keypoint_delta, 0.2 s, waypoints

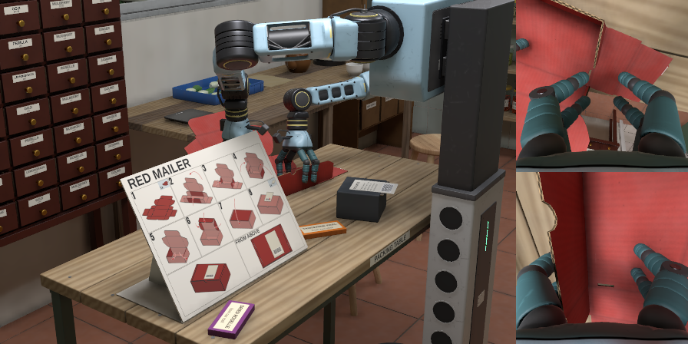R 101 709 1986, -2 96 -27, -69 18 70, 80, tips 19 -48 131, 19 48 131, -19 50 131, -19 -48 131. L -61 632 1881, 2 99 10, -46 10 -88, 35, tips 19 28 131, 19 -24 130, -19 -24 130, -19 24 130. Base. Camera 739, 0 33 94, 100 1 0

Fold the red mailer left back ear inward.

R499511503502495496507500487t500500501i500500500m500503501r500501500 L523504525469494503490505478t500497501i500499501m500499501r500501501 B500500500
